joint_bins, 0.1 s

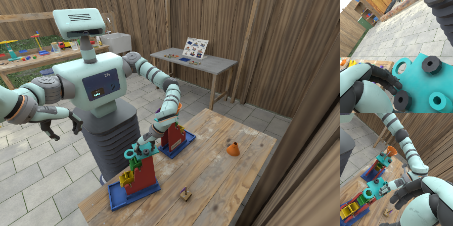R joints 80 76 -42 86 -94 121 96, 437 -282 561, -9 -2 -100, 9 100 -3, 34, tips 13 16 104, 20 63 105, 6 62 105. L joints 77 22 -60 66 134 -92 -40, 469 -50 308, 0 -1 -100, 50 86 -1, 40, tips 14 -13 104, 20 -65 105, 6 -66 105. Torso joints 316. Base. Camera 886 -314 867, -57 58 -59, 73 69 -3

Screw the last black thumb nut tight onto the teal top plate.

128 128 128 128 128 128 128 107 128 128 128 128 128 128 128 128 128 124 140 125 152 102 159 161 127 128 128 128 128 128 128 128 128 128 128 128 128 128
